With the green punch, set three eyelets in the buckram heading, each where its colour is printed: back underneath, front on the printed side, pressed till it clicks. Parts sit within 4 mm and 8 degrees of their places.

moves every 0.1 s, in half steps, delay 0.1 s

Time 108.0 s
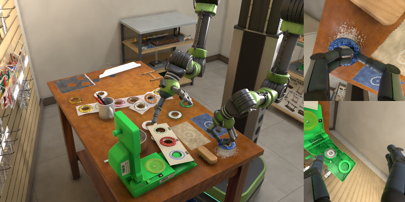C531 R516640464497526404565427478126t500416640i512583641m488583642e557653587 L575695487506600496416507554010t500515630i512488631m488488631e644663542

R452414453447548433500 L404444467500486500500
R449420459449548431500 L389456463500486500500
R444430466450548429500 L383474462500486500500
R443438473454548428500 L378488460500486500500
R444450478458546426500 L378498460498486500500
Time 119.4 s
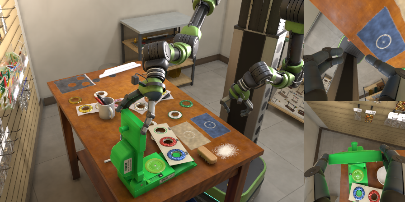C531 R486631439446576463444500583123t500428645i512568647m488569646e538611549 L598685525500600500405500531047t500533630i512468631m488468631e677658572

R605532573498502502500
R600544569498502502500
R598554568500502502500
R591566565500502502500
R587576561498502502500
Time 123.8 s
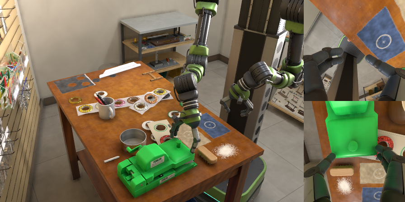C531 R532682470485598490444500583096t500445646i512557647m488560647e556644571 L598685525500600500405500531047t500533630i512468631m488468631e677659572

R496496499513500478500i500498499m500497499
Rm500497500
Rm500496500
Rt500507500i500495500m500496500
R500500502500500500500t500500499i500500501m500498500
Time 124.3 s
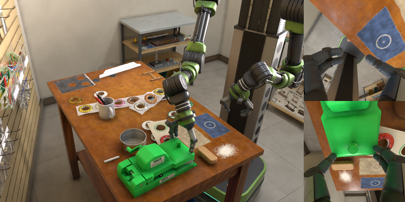C531 R532682470500600499444500583089t500447646i512552646m488554647e551638565 L598685525500600500405500531047t500533630i512468631m488468631e677659572

R501508504t500499500
R501518506i500502500
R501526506
R501528508
R501534508
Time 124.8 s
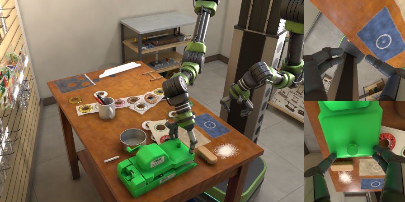C531 R532683470499600499444500583088t500447645i512552647m488552647e551638566 L599685525500600500405500531047t500533630i512468631m488468631e677659572

R502544510
R502554512
R502560514m500499501
R502560512i500498501
Rm500498502
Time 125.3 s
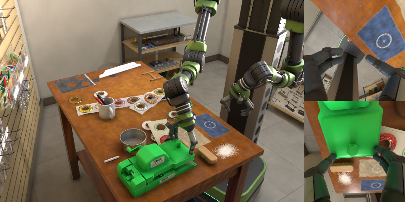C531 R532684470498600499444500583089t500447645i512553646m488553645e551637565 L599685525500600500405500531047t500533630i512468631m488468631e677658572

Rt500500501
Ri500497502
Rm500498503
R502556512
R502538510i500496502m500497503
R501518508m500497503
R501498504
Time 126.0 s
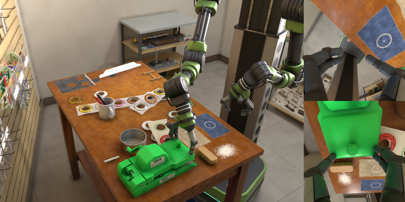C531 R532684470498600500444499583089t500446645i512552647m488552646e551637565 L599685525500600500405500531047t500533630i512468631m488468631e677659572

R500480502t500496501i500502501m500503502
R502478502494500503500t500486500i500512500m500514501
R503482504491500509500t500478499i500522499m500522499
R507492507486500516500t500479497i500522497m500522496
R507496505483500523500i500515496
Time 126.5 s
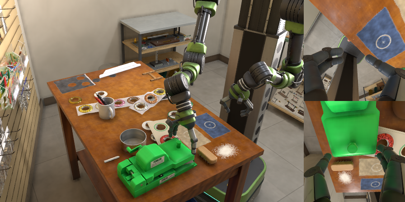C531 R532681470496600498444500583122t500429646i512568648m488569648e551639566 L598685524500600500405500531047t500533630i512468631m488468631e677659572

R507500505480500527500t500495498
R505500505481500531500
R507500505479500532500
R507500505479500532500
R507500507479500532500
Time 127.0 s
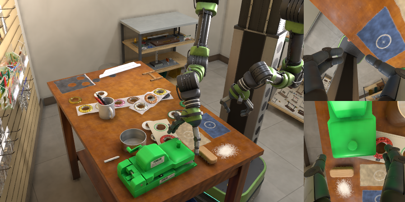C531 R533681470475595482444500583126t500421643i512578644m488578645e558647575 L598685525500600500405500531047t500533630i512468631m488468631e677659572

R505500507479500532500
R507502505479500532500
R507502505479500532500
R507502505481500531500
R505500505480500529500
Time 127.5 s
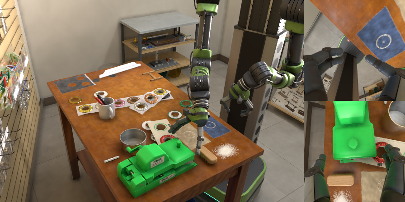C531 R533681471453582468444500583126t500421643i512578644m488578645e564654585 L598685525500600500405500531047t500533630i512468631m488468631e677659572

R505500505484500525500
R503502504489500518500
R503518504493500509500
R500538502497500505500
R500552502
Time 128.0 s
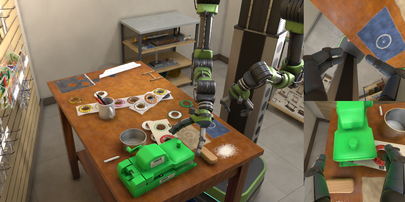C531 R534683471442571460444500583126t500421643i512578644m488578645e568657592 L598685525500600500405500531047t500533630i512468631m488468631e677659572

R500550502
R500534502
hold
hold
Rt500504502i500498501m500494502
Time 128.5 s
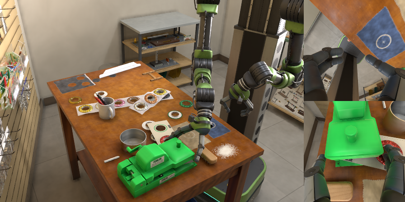C531 R534691471441570460444500583126t500421643i512578644m488578645e568657593 L598685525500600500405500531047t500533630i512468631m488468631e677659572

Rt500512502i500490502m500486502
Rm500487502
Rt500503501i500491501m500492501
Rt500503501i500497501m500498501
Rt500507503i500496502m500496502
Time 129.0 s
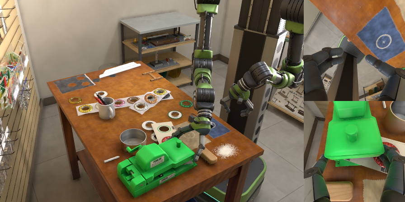C531 R534691471441571461444500583124t500427644i512569646m488569646e568657593 L599685524500600500405500531047t500533630i512468631m488468631e677659572

Rt500512503i500494502m500494502
Rt500511503i500493502
R498496502m500494502
R496480503t500509503m500493502
R494458501500500498500
R487422496
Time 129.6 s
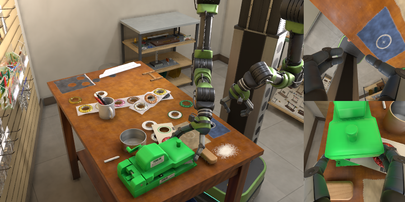C531 R534689471441571460444500583122t500429645i512569646m488568647e568657593 L599685524500600500405500531047t500533630i512468631m488468631e677659572

R480394491500500498500
R469378485500500498500
R460376478502500498500
R451380471
R442384465502500498500
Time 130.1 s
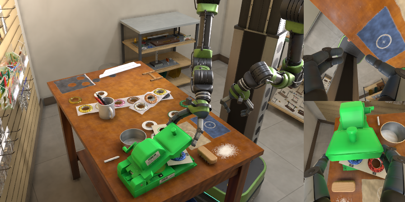C531 R529667467443572461444500583122t500429645i512569646m488568647e565654586 L599685525500600500405500531047t500533630i512468631m488468631e677659572

R433390460502500498500
R424398455
R417408450502500500500
R410416445502500500500
R404428442504500497500
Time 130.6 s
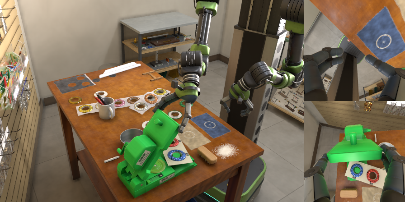C531 R514644457444574462444501583123t500429645i512569646m488569646e557643570 L599685525500600500405500531047t500533630i512468631m488468631e677659572

R401438439
R397452437
R397462437502498500500
R404476440502498500500
R412486445502498500500
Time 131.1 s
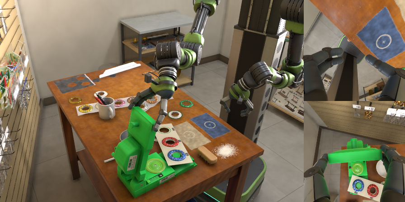C531 R492632442446576463445500583123t500429645i512569646m488569646e544622554 L598685525500600500405500531047t500533630i512468631m488468631e677659572

R428494457
R446498468t500507502i500495502m500494502
R469498483t500502501i500498501m500498501
Rt500499500i500501500m500501500
R496498503500498502500t500498500i500502500m500502500
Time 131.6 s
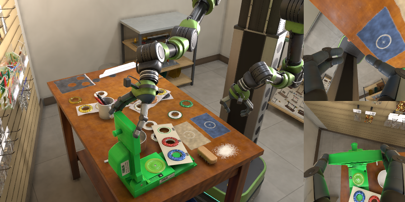C531 R479631434447576464444500583124t500428645i512569646m488570646e535602546 L598685524500600500405500531047t500533630i512468631m488468631e677659572

R498500502t500497500i500504500m500503500
Rt500496500i500505500m500504500
R500500502500500500500t500489495i500511495m500511496
Rt500488494i500510495
Rt500492495m500507496
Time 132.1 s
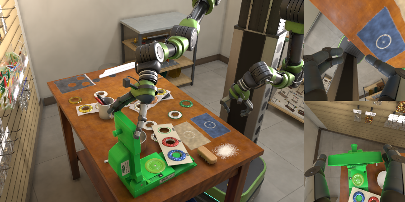C531 R478631433446576464444500583126t500419642i512578644m488578644e535601546 L598685524500600500405500531047t500533630i512468631m488468631e677659572

Rt500499499
Ri500501499
Rt500502501
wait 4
R503498506
hold
hold
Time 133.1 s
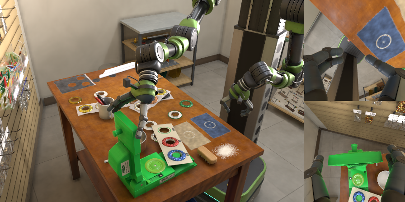C531 R478631434446576464444500583126t500416640i512583641m488583641e535601546 L598685525500600500405500531047t500533630i512468631m488468631e677658572

hold
R512482510
R523468519t500505503i500497502m500496503
R540462534504494499500t500512505i500489505m500488505
R550474549508486497500t500512505i500489505m500487505
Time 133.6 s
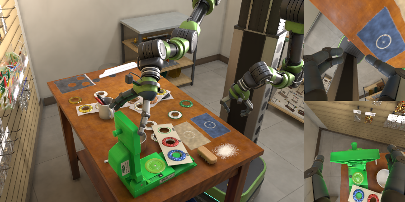C531 R481628435446576464444500583126t500418641i512581642m488582642e536604547 L598685524500600500405500531047t500533630i512468631m488468631e677659572

R561502565513474494500t500510503i500490504m500488503
R565534579519462493500t500508501i500491501m500492501
R566560585523456492500m500494500
R564574583525454490500t500505500i500495500m500496500
R561584577527452490500t500504501i500497501m500497501
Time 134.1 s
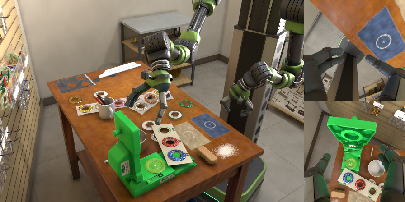C531 R495633451459583462425493566116t500433645i512566646m488565647e538619554 L598685525500600500405500531047t500533630i512468631m488468631e677659572

R556590574527452490500t500512502i500491502m500491502
R554594570525452490500t500501500i500499500m500499500
R553598567525452490500t500498499m500502499
R550600563525452490500
R548602559527454490500
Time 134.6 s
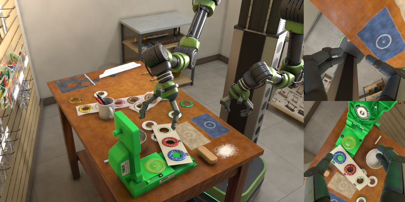C531 R508654466478592467406489533108t500437646i512563647m488562647e540630563 L598685525500600500405500531047t500533630i512468631m488468631e677659572

R545606556527454490500m500501500
R543606554525454490500
R543608552525454490500
R540604548523456490500
R535586541519462493500
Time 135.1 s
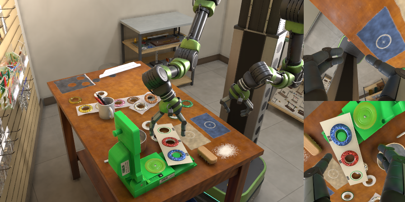C531 R518678479494598480400493496111t500435645i512564647m488564647e541634566 L598685525500600500405500531047t500533630i512468631m488468631e677659572

R525566530515472496500
R515536518510484496500
R506514509
hold
R501500504
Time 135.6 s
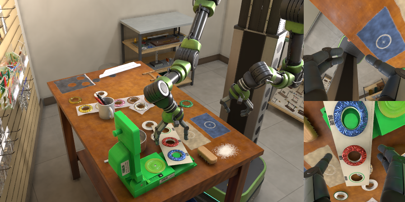C531 R522690484500599489402498479111t500435645i512564647m488564647e542633564 L598685525500600500405500531047t500533630i512468631m488468631e677659572

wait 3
R500498500
hold
R500498500
hold
hold
R499516508
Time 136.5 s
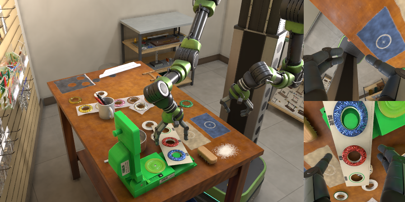C531 R522690484500599489402498479111t500435645i512564647m488564647e542633564 L598685525500600500405500531047t500533630i512468631m488468631e677659572

R497532517
R495542521
R497538519
R497532517
R499528516
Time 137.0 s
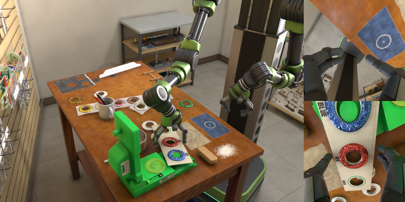C531 R521697487500599489402498479111t500435645i512564647m488564647e542635566 L598685525500600500405500531047t500533630i512468631m488468631e677659572

R500518512
hold
hold
Rt500504500i500496500m500496500
Rt500512500i500488500m500488500
Rt500512500i500488500m500488500
